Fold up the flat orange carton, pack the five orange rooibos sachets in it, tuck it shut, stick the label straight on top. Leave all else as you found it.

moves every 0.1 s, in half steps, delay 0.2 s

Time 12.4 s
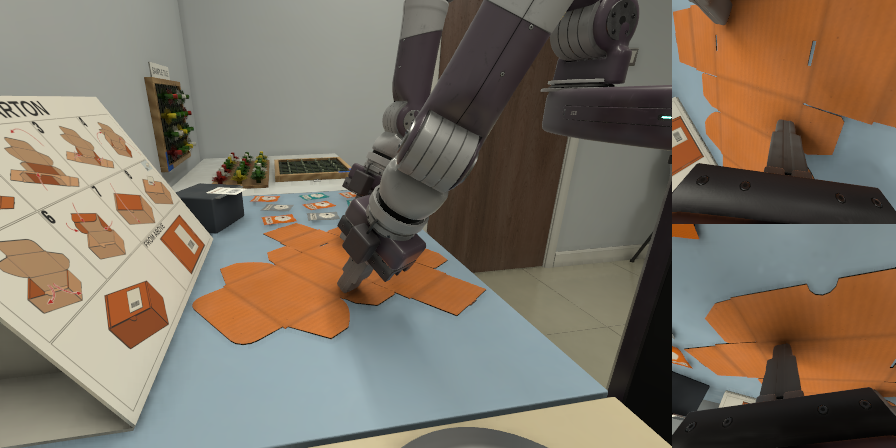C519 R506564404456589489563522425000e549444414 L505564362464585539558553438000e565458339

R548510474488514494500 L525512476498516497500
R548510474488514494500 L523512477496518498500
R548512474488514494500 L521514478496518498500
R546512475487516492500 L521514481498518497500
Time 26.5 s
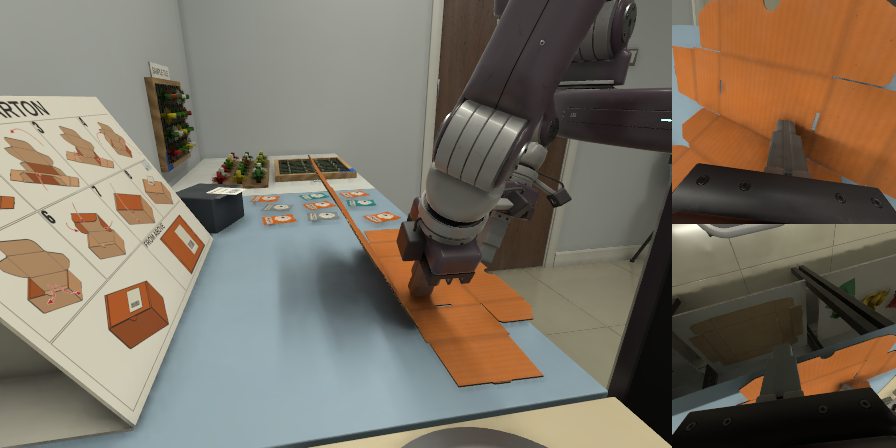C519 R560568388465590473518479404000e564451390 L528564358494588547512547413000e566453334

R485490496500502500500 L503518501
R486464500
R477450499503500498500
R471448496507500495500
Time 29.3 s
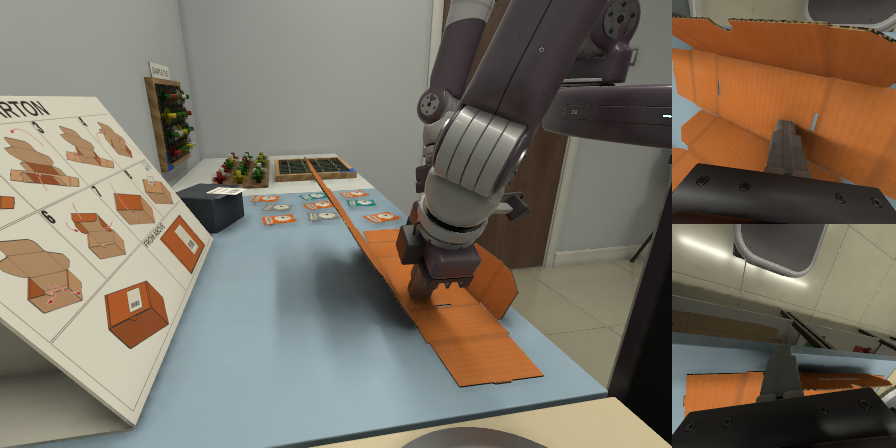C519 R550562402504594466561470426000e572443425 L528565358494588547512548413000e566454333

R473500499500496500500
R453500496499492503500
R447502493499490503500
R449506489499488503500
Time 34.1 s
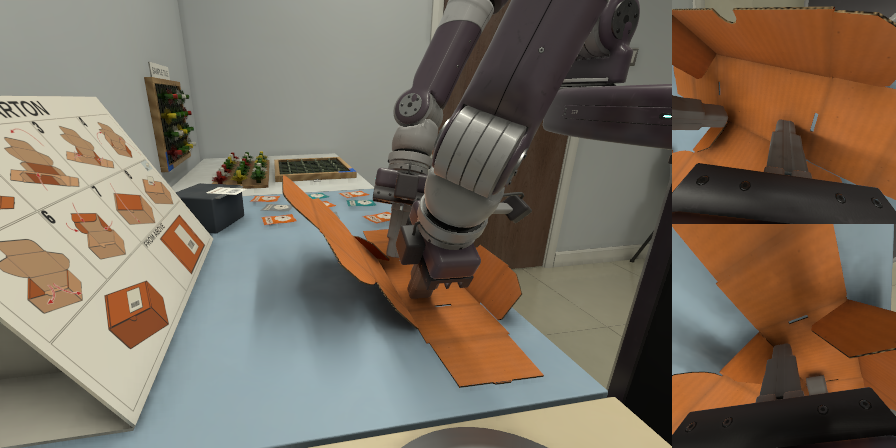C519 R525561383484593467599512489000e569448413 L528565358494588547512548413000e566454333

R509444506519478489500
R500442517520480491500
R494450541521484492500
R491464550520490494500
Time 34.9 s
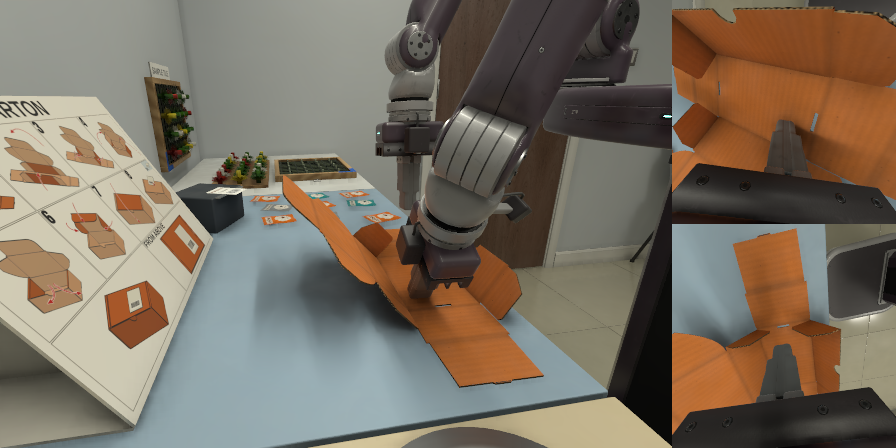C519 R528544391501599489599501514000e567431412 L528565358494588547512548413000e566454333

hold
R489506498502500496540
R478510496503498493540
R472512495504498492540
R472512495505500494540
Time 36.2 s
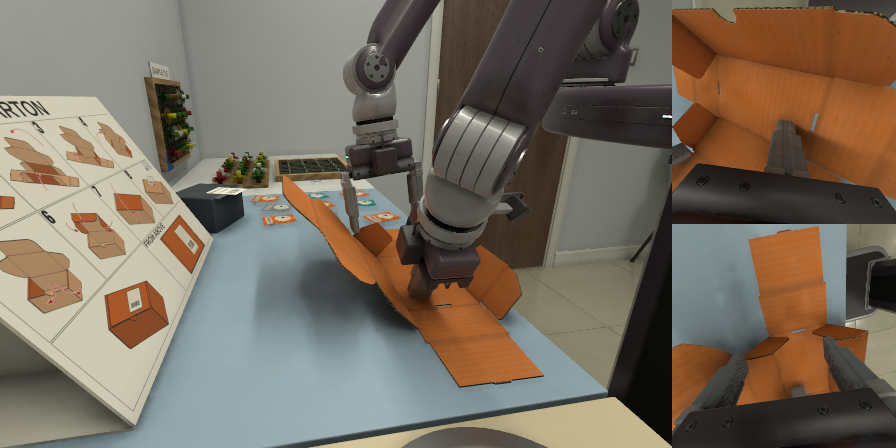C519 R521551390512599494598489515094e558441409 L528565358494588547512548413000e566454333

R529500504501500504500
R529502504499500503500
R529502504499500503500
R528502505
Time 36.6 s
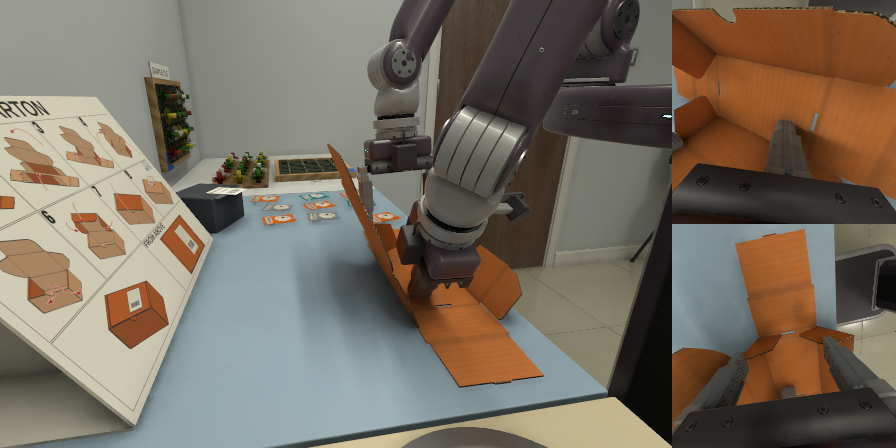C519 R526550391506600494599495515094e562437409 L528565358494588547512548413000e566454333

R519504504499500503500
R508508502499500506500
R497508499501500504500
R492506498
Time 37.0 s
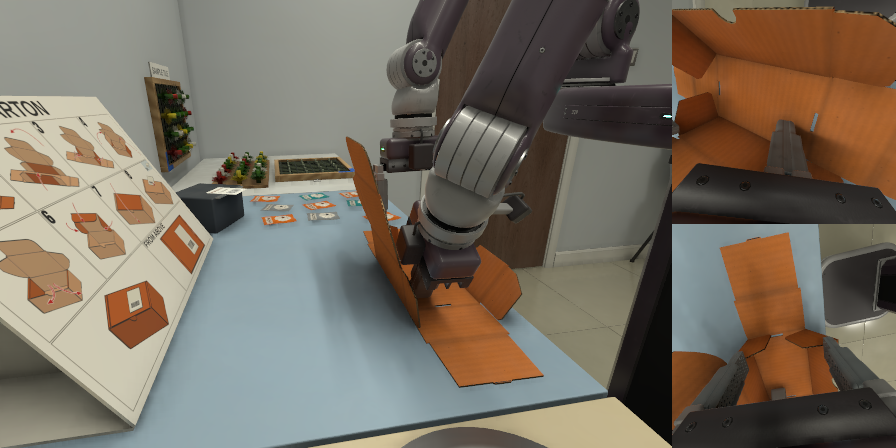C519 R531550392502600493599500515094e566435410 L528565358494588547511548413000e566454333

R489506498
R487506499
R492506498
hold
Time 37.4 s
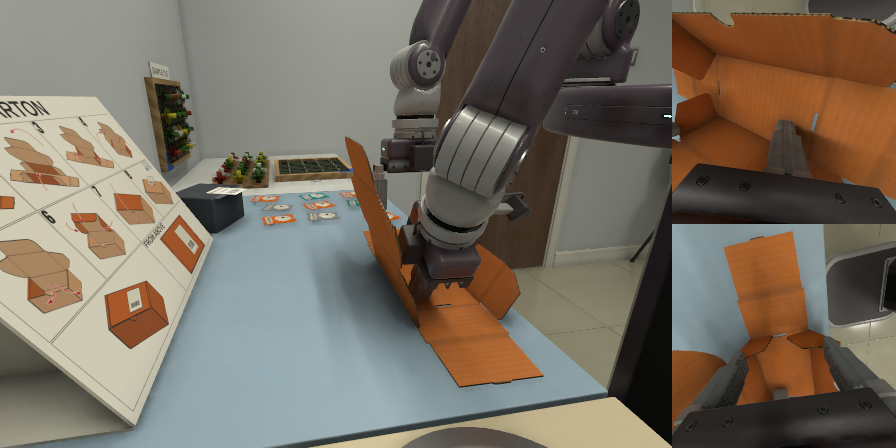C519 R529550391500600493599501515094e565435410 L528565358494588547511548413000e566454333

hold
R499510498499500498495 L504496492498504504500
R499512498 L506480481498510511500
R503514501 L511480456497526524500
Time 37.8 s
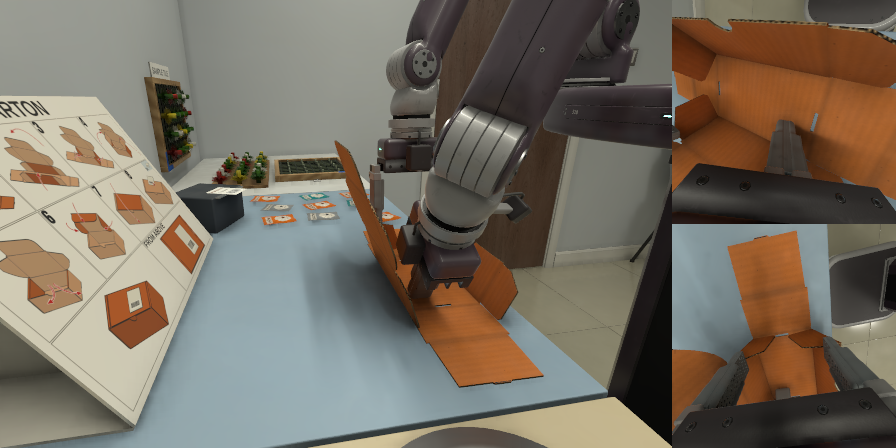C519 R529550391501600493599500515094e565435409 L528565358494588547512548413000e566454333

R506516501 L515488434498542536500
L514496425499548540500
L505500423498546543500
R503516501 L479500432498542546500
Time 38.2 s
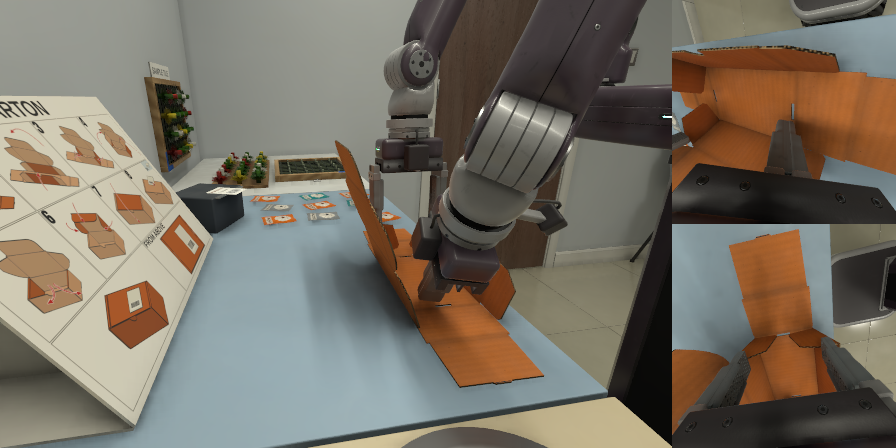C519 R528550391501600493599500515089e564435410 L531561348487586549481546413000e573452325

L454498444500536546500
L439498465501526543500
L433500488500518542500
L445504519501510536500
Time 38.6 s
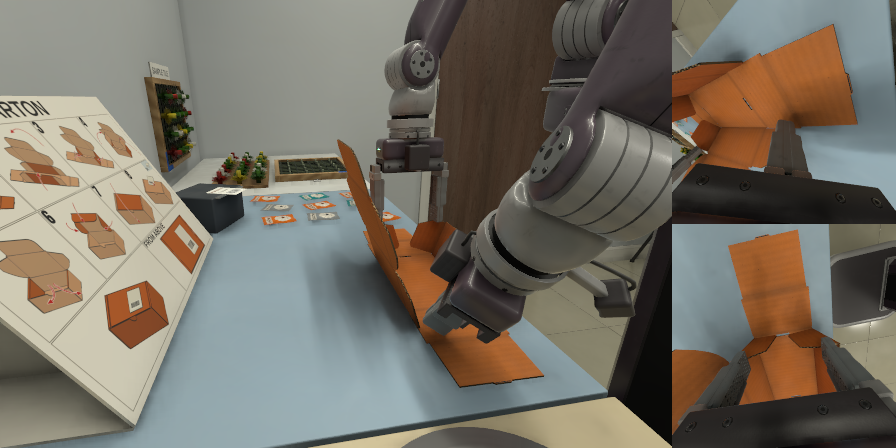C519 R528550391501600493599500515089e564435410 L525561334474580555444533424000e575459316

L468506542501506526500
R504516502500500500500 L507504539493506515500
L543500524486506505500
R506516501 L556498517483506500500
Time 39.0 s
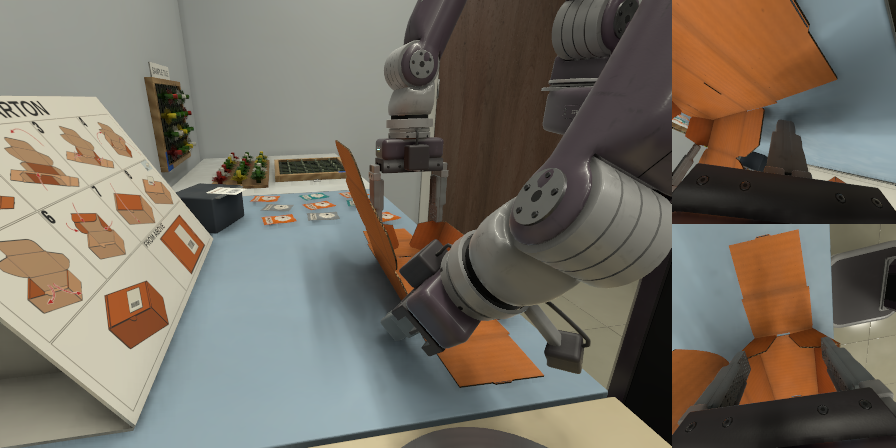C519 R528550391501600493599500515089e564435410 L516563338461572557431519430000e576464319

L555500523479506498500
L544502535473508499500
L530500547468510500500
L511500558467512501500
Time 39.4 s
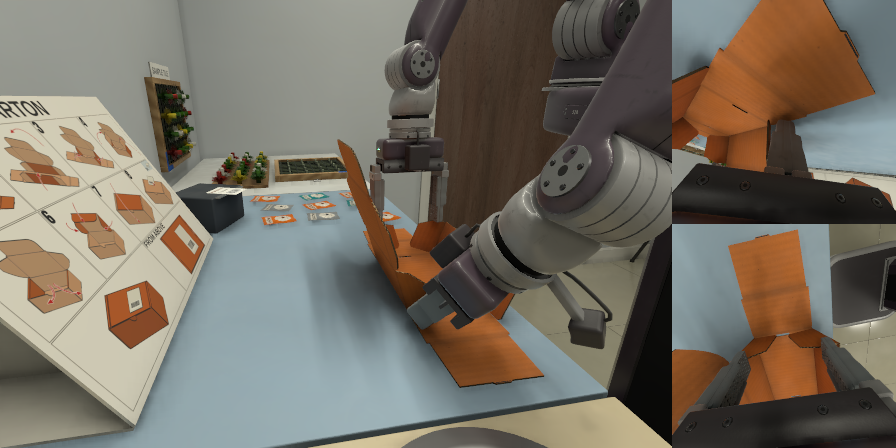C519 R528550391501600493599500515089e564435410 L527562342463580548428508431000e583456326

Re497510499 L492500559469514504500e492480559
L478500545474516508500
L469498529481516511500
L479498515488510508500
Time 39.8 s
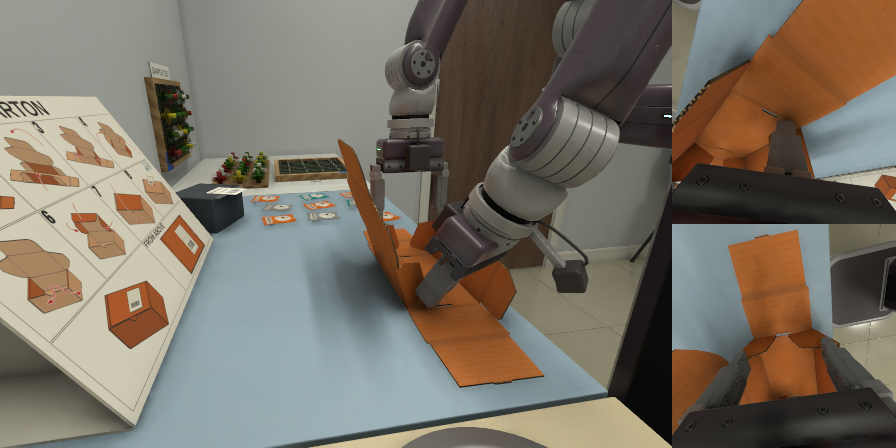C519 R528550391501600493599500515089e565435410 L528563354465588531422490438000e583452338

hold
L496498501
L501498497503498498500
L525498483513488486500
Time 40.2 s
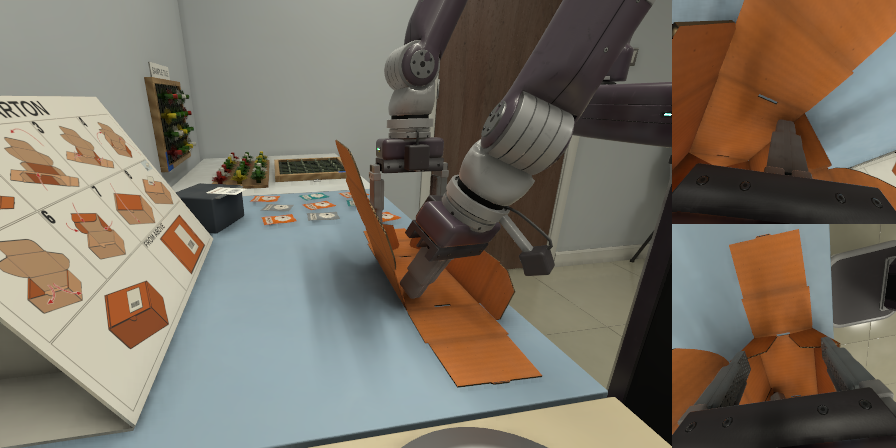C519 R528550391501600493599500515089e565435410 L525563356463589526419482444000e583452340

L551498462519478475500
L559498445522472472500
L556498434519470475500
L555500432514472481500
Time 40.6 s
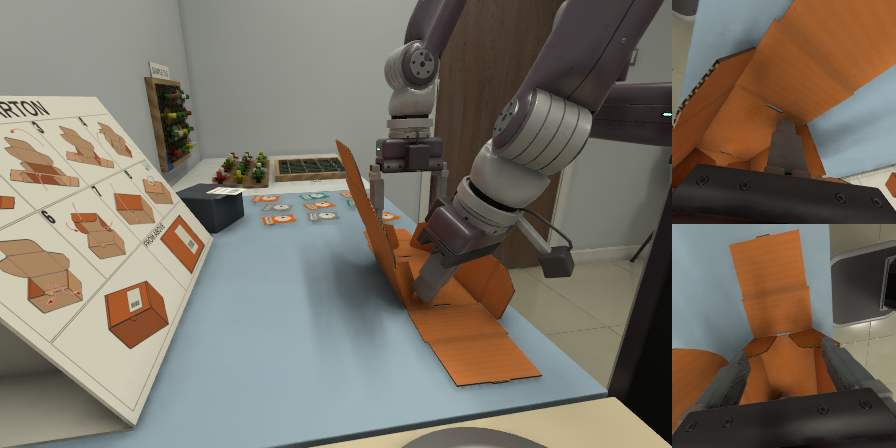C519 R528550391501600493599500515089e565435410 L532562351470590531424497435000e581448333

L559500437511474488500
L564502458510476490500
Re497512499 L567502480510478490500e526490477
L566502503508478490500
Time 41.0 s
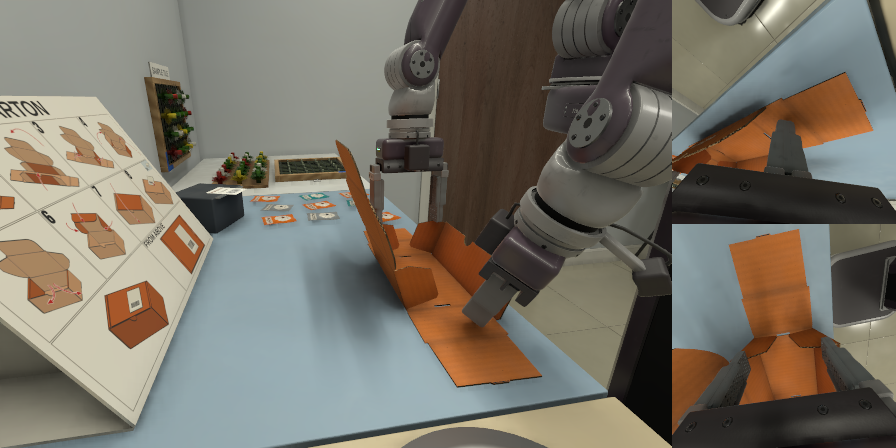C519 R528550391501600493599500515089e565435410 L544562337474590535440513421000e586446324

L558502521508480490500
L537502543507482493500
L510502554506484491500
L478502532502496492500
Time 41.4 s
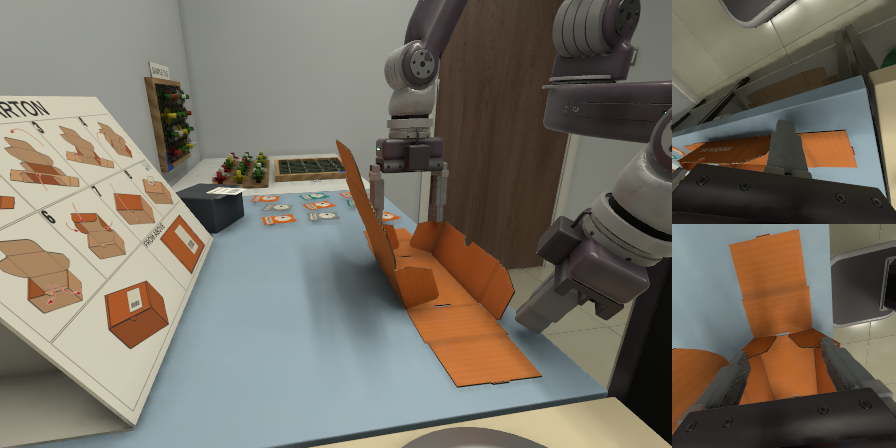C519 R528550391501600493599500515089e565436410 L557562339474589537454522414000e591444325

L455500505497508492500
L444498497494512495500
L443500505492514496500
L447504522492520498500
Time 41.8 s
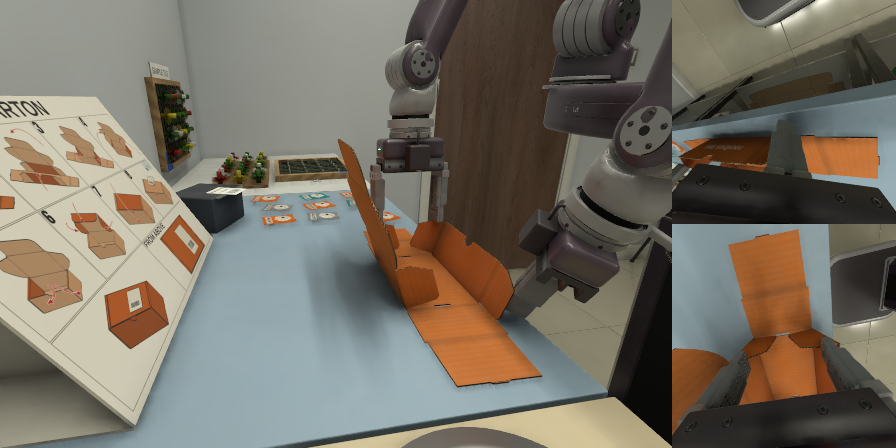C519 R528550391501600493599500515089e565436410 L551562344478591536456524414000e584443328

L453500535492524503500
L471496542490526510500
L486496544490526517500e508500536
L497498541490526521500
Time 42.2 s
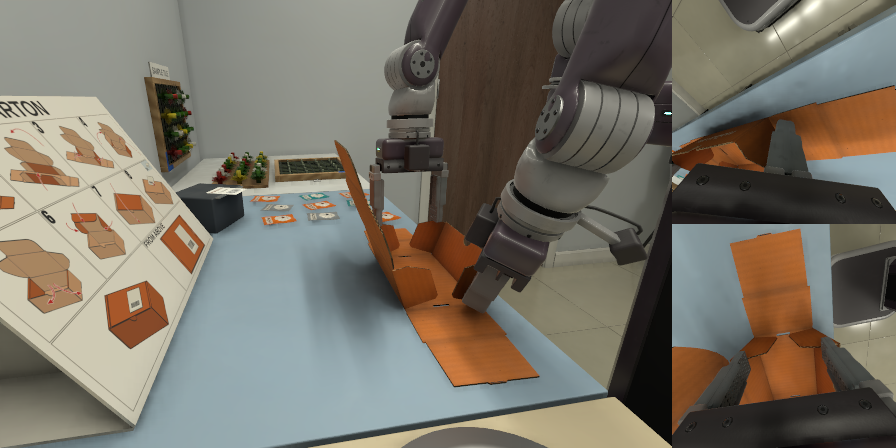C519 R528550391501600493599500515089e565436410 L541562349484593533443518420000e577444334

L504498534492526523500
L513500525492526523500
L516500516492526520500
L510500508496516512500
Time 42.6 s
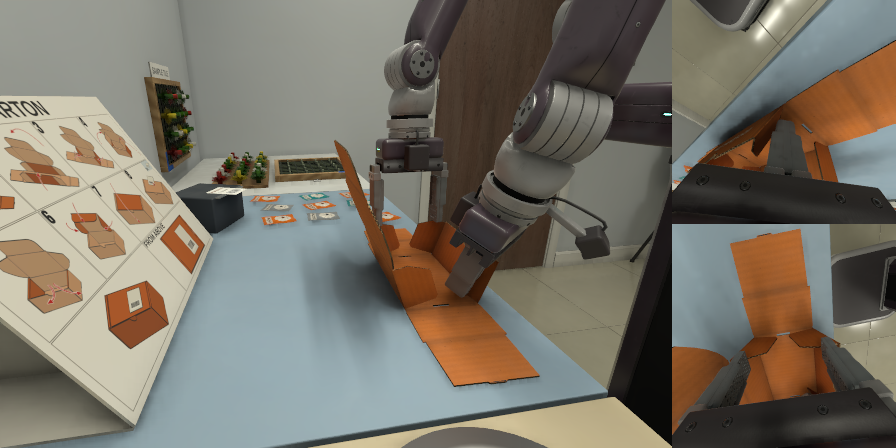C519 R528550391501600493599500515089e565436410 L541562357476592530426502433000e585446340

L505500504
L503500501500500500500
L499500496499496496500
L485500471501478480500
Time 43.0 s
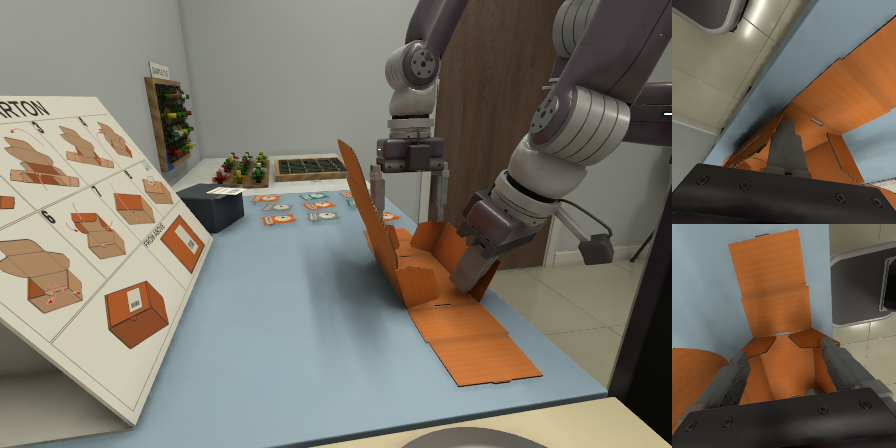C519 R529550391501600493599500515089e565436410 L542562359471591530420495440000e589447340

L470500446500460466500
L474500428497448463500
L486498417492444464500
L495494416490442468500
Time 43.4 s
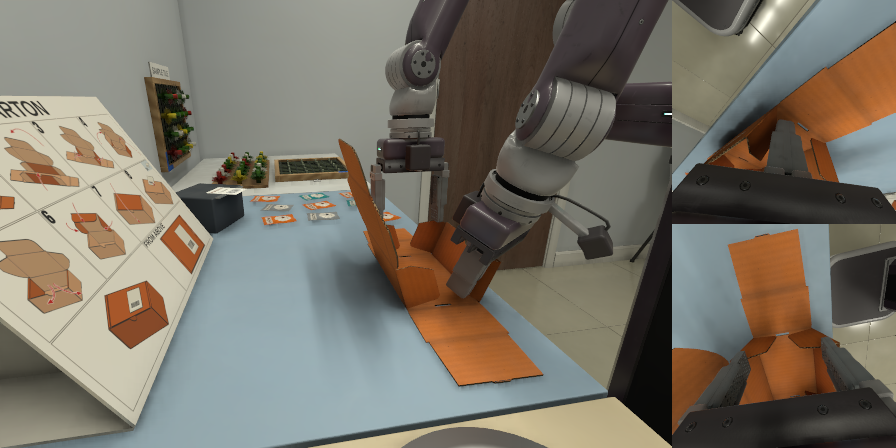C519 R529550391501600493599500515089e565436410 L539562353479594527430504429000e578444338

L502494416487440470500
L506502411484440477500
L511510407483440483500
L513516406483442490500
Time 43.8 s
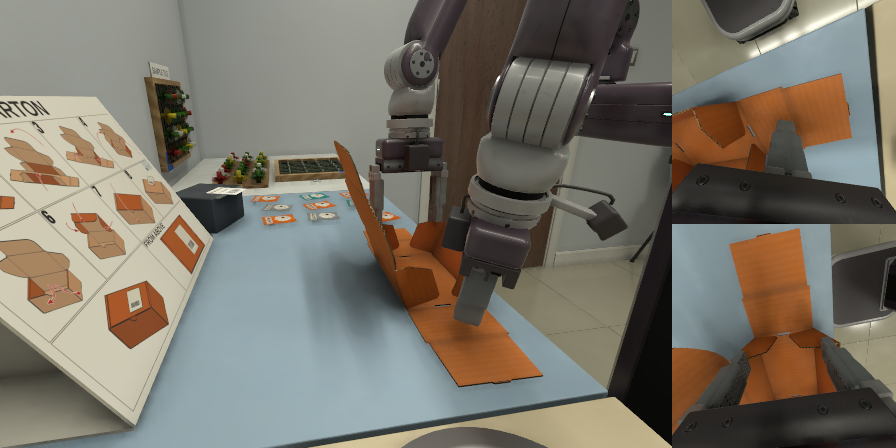C519 R528550391501600493599500515089e565436410 L537561333495599513473511404000e562438328

L513518410484448494500
L510512444488468496500
L505504479
hold
